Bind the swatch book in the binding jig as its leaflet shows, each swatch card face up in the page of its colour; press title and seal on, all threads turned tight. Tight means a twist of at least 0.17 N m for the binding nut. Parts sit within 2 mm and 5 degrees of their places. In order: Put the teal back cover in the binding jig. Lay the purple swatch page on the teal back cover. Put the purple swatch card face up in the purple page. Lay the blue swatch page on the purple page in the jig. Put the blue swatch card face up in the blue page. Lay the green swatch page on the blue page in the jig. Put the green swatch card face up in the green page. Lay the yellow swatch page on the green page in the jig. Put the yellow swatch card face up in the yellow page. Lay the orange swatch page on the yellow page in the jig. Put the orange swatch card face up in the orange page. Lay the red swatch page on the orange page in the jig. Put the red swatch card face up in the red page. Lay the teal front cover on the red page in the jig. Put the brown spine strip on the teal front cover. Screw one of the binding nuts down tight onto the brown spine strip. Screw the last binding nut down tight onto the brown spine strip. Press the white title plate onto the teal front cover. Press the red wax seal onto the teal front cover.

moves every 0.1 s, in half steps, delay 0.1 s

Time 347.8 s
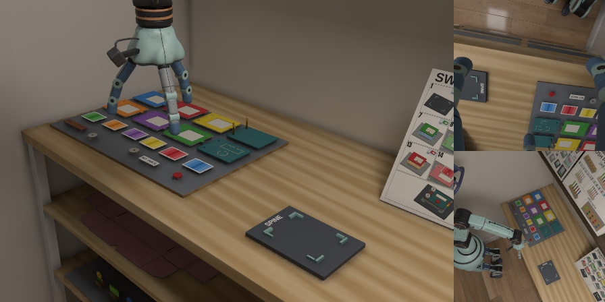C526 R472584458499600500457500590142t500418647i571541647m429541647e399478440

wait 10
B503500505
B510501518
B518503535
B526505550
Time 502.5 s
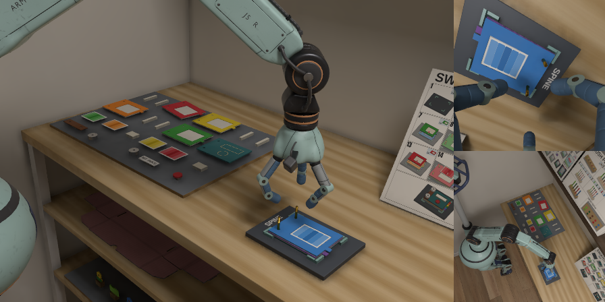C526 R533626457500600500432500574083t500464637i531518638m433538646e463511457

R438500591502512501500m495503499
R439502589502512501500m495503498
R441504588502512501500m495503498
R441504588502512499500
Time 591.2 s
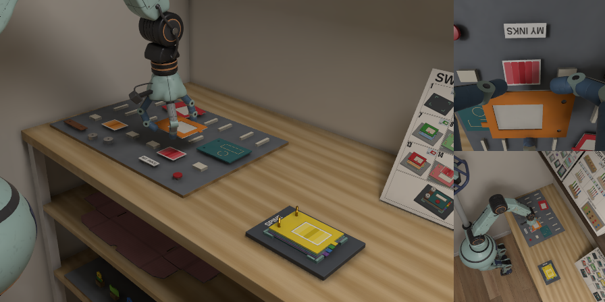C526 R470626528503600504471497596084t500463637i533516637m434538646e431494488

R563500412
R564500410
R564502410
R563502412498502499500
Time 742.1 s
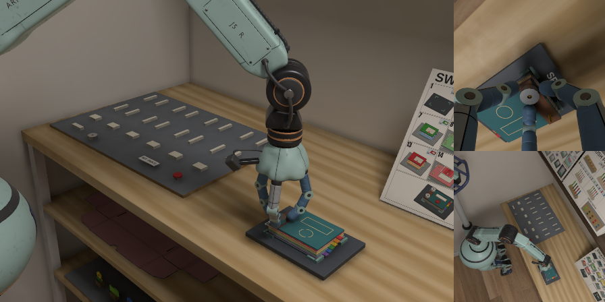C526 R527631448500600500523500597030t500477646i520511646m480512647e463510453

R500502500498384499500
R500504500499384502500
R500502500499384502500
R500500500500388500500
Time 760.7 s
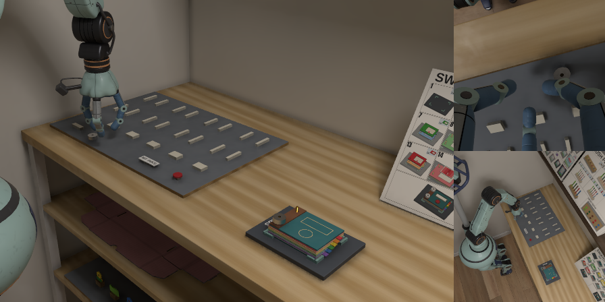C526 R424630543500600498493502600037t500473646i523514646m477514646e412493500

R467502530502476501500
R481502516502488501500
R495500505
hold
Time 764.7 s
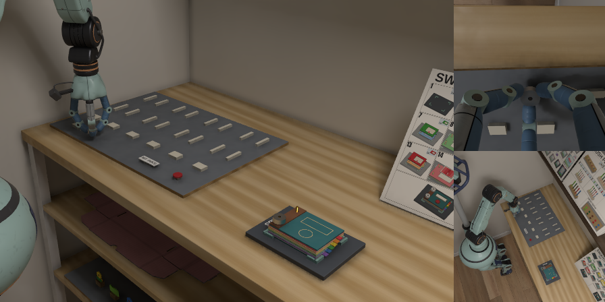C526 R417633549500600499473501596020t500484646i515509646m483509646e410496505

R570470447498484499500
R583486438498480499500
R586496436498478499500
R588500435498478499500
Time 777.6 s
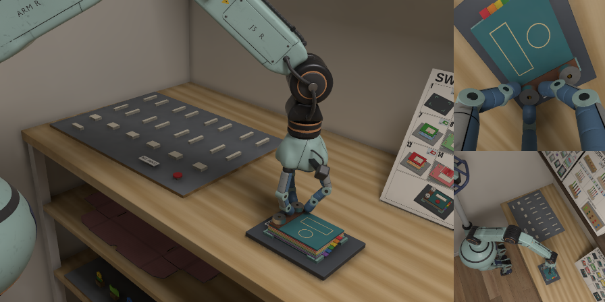C526 R537631458500600499404500527024t500481646i518510646m483510647e467517457

Rt500499500i499500500m501500500
Rt500503498i495497497m506497497
Rt500507496i490494494m511494494
Rt500511495i487492492m514492492
R500500500500508500500i488493494m513492493
R501500498500548500500
R502500499500592500500
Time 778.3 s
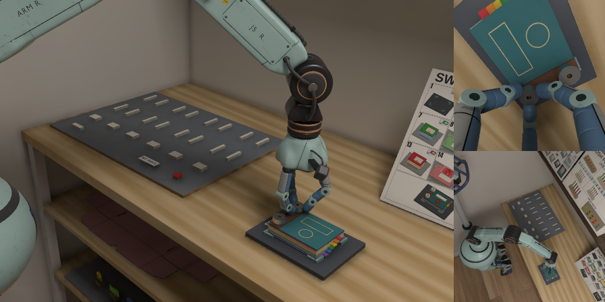C526 R537631458500600499404500529019t500482646i515509645m486509646e467517457

R502500499501612498500m511491493
R503500497501616498500
R503500497500618500500
R503502497500616500500
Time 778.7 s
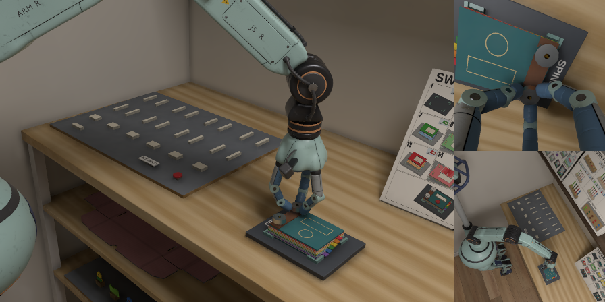C526 R537631458500600499453500588019t500483645i515509646m486510646e467517457

R501502498501616498500
R501500498501616498500
R501500496501616498500
R501500496501618498500i487492493m510490494
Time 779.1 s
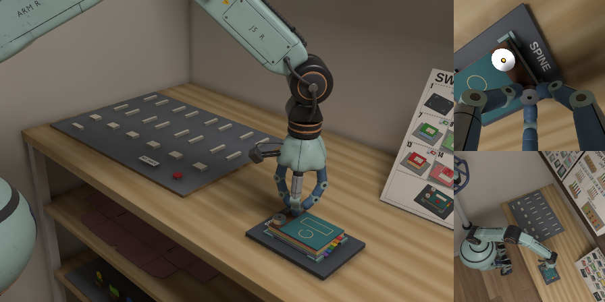C526 R537631458500600499537501593019t500483645i515509646m486510646e467517457

R501500498502616499500
R501500498502616501500
R501502498500616500500
R499502498500616500500
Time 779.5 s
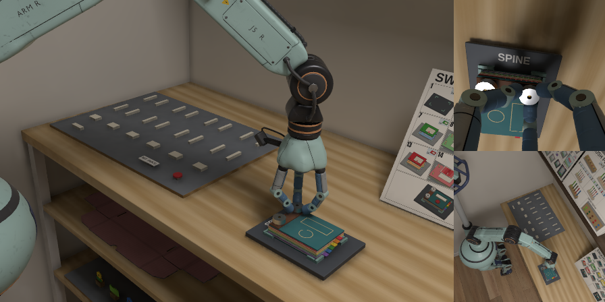C526 R537631458499600500595501530019t500483646i515509646m486509646e467517457

R499500498501616498500
R499500498501616498500
R498502499500616500500
R500502500500618500500
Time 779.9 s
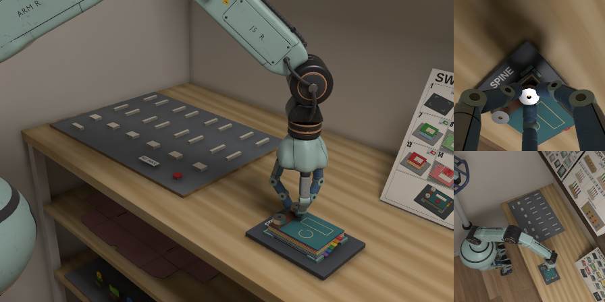C526 R537631458500600499584500445019t500482646i515508646m486509646e467517457

R500500500501616498500
R500500500501616498500
R500502500500618500500
R499502502500616500500i488494494m510490494
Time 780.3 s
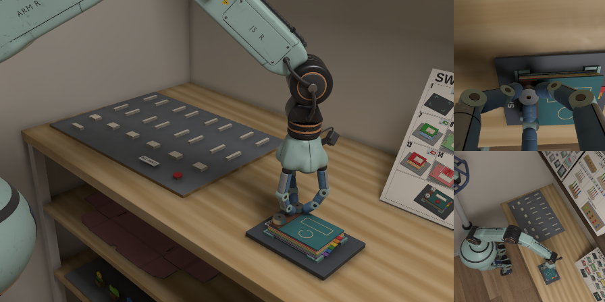C526 R537631458500600500510500401019t500482646i515508646m486509646e467517457

R499500502501614498500
R502502501501614498500
R502502501500618500500
R502500501500608500500
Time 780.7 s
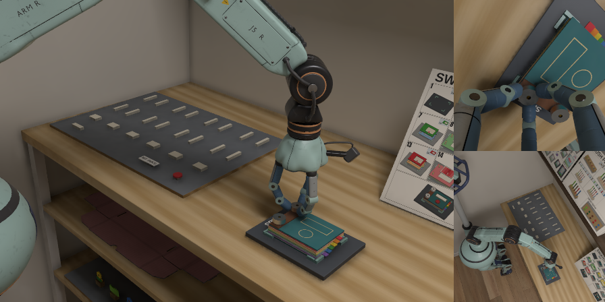C526 R537631458500600500430499429019t500482646i514509646m485508646e467517457

R502502501500566500500i490492494
R502502501500524500500
hold
hold
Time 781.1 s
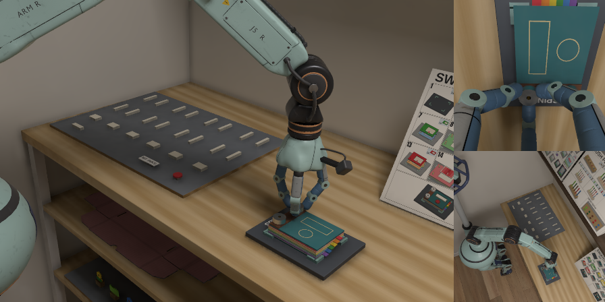C526 R537631458499600500404499474019t500482646i514509646m485508646e467517457

Rt500507497i492494496m509493495
Rt500502499i497498499m503498499
Rt500499500i501501500m499500500
Rt500497500i503501500m497501500
Rt500497500
hold
R500500500500492500500t500499500
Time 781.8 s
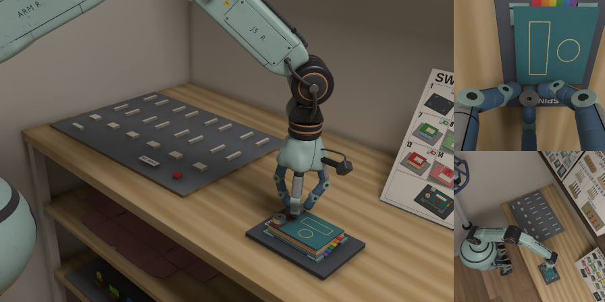C526 R537632458499600500404499473025t500479646i517510646m482510646e467518457

R498498499500450500500t500501500
R498496499500406500500t500501500i500501500m499501500
R498494499500388500500t500499500i501501500
R498496499500386500500i502501500
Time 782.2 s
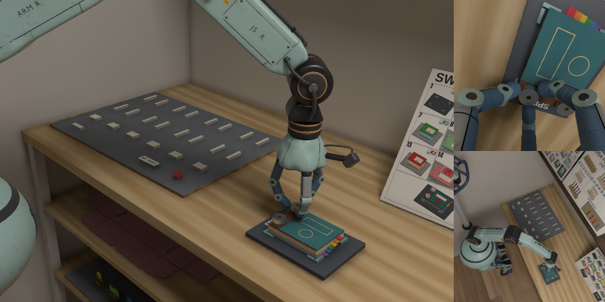C526 R537631458499600500426499432026t500479646i517510646m481510646e467517457

R498498499500384500500
R500498500500382500500
R500500500498384501500t500499501i501500501m500501500
R500500500498384501500
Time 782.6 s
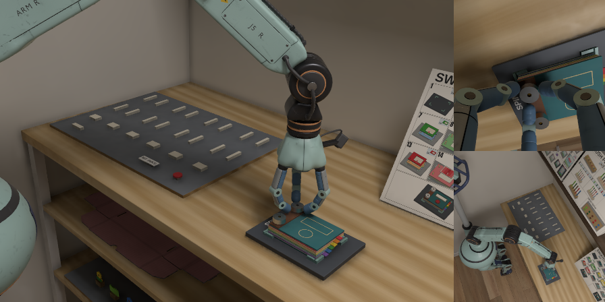C526 R537630458500600500506500400028t500478646i519511646m481511646e467516457

R500500500500384500500
R500500500500384500500
R501500498499386502500
R500500500499384502500
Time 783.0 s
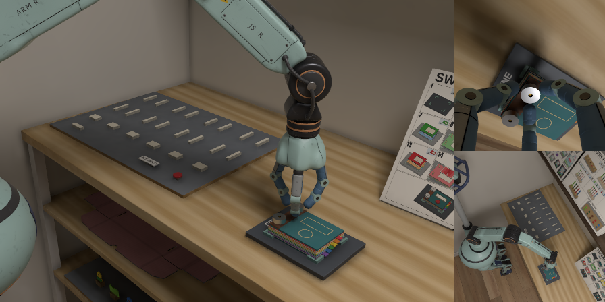C526 R537631458500600499581500441029t500477647i520511647m481511646e467516457

R500500500499384502500
R500500500499384502500
R500500500500384500500
R500500500500384500500
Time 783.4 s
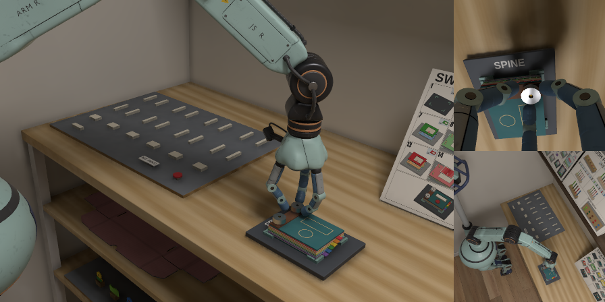C526 R537631458499600500597501525029t500477647i520511647m481511646e467517457

R500500500500384500500
R500500500498384501500
R500500500498384501500
R500500500500384500500
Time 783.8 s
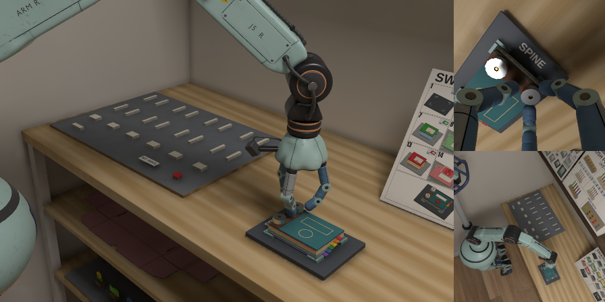C526 R537630458500600499542501591029t500477647i520511647m481511646e467516457

R500500500500384500500
R500500500499384502500
R500502500499384502500
R500504500500384500500
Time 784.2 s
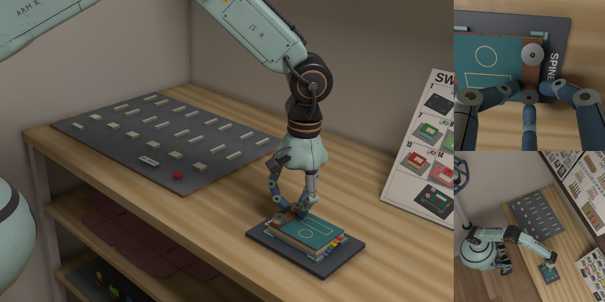C526 R537631458499600500457500590030t500477647i520511647m481511646e467517457

R500502500500384500500
R500500500498392499500
R500500500498432499500
R500500500500476500500
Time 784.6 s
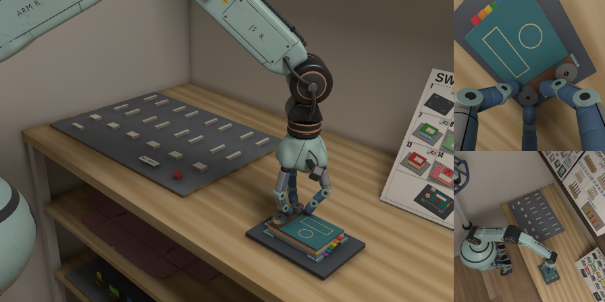C526 R537631458500600499405500531030t500477647i520511647m481511646e467517457

hold
hold
Rt500505500i495497500m504497500
hold
Rt500505500i495497500
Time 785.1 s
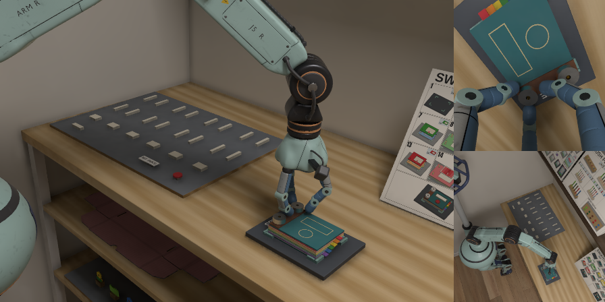C526 R537631458500600500404500527028t500478647i519511647m481511646e467517457

Rt500501500i495497500m502499500
Ri495497500m500500499
Rt500504498i496498498m504498498
Rt500508497i492496495m509495496
Rt500510496i490495494m511493495
R500500500500508500500
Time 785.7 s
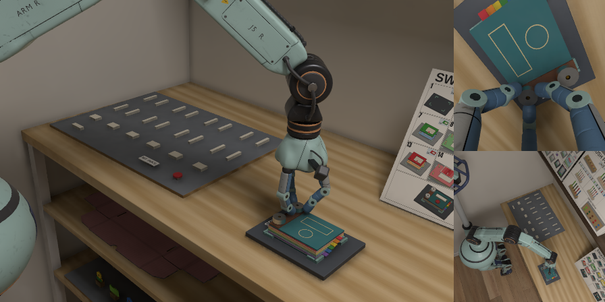C526 R537631458500600499404500527020t500481647i514508647m483509646e467517457

R500500500500548500500
R502500501500592500500
R502502501501612498500m510493495
R502502501501616498500t500509496i488494493m512491494
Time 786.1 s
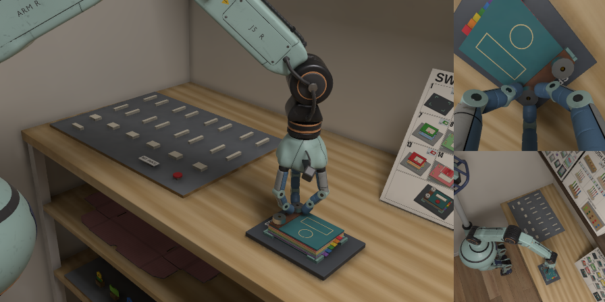C526 R537631458499600499419500559019t500483646i514508647m484510646e467517457

R502502501500616500500t500510495i486493492m513490493
R502502501500618500500i485493492
R502502501501616498500
R504502499501616498500m512489493
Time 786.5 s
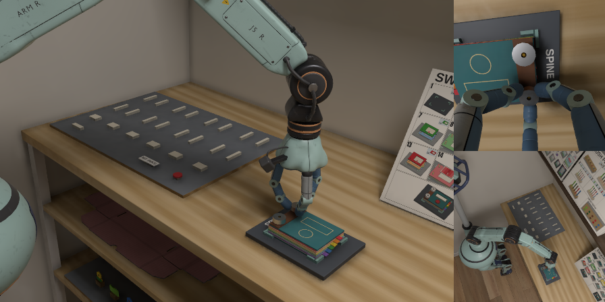C526 R537631458499600499495501600018t500483646i515507646m485510646e467517457

R504502499502616499500i485494492
R504502499502616499500
R503502497500618500500
R503502497500616500500
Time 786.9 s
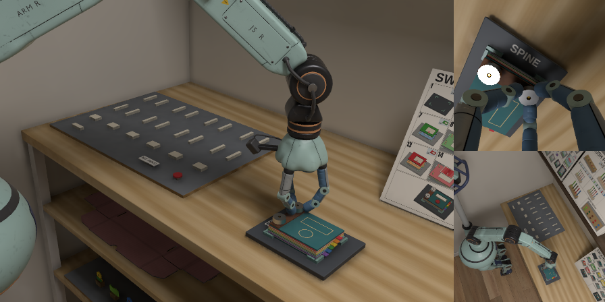C526 R537631458500600500574500568018t500483646i515507646m485509646e467517457

R503502497501616498500
R503502497501616498500
R503502497500618500500i484496492
R503502497500618500500
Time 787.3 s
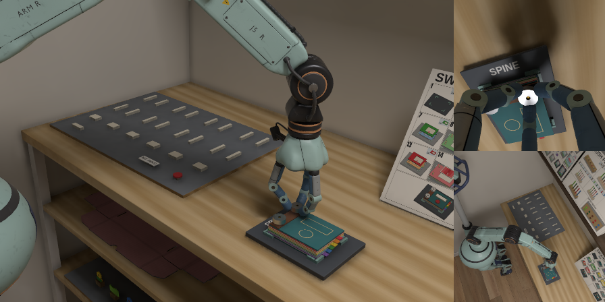C526 R537631458500600499599500486018t500482646i514507646m485509646e467517457

R501502496501616498500
R501502496501614498500
R499502498501616498500
R499502498501616498500
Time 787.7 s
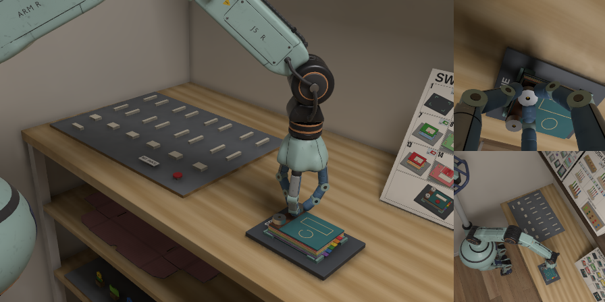C526 R537631458499600499552500415018t500482646i513507646m484508646e467518457

R499502498501616498500
R501502498500616500500i486495493
R500502500500618500500
R500502500501616498500
